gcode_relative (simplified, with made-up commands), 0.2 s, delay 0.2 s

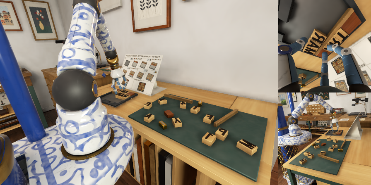R 453 373 71, 18 1 -98, 95 25 18, 44, tips 0 -59 146, 13 8 147, -13 8 147. Base. Camera -40 -371 372, 62 70 -36, 73 -68 -7

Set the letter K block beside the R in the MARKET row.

G91 G1 X7.9 Y-33.9 Z5.3 A-2.5 B1.5 C15.8 S44.0
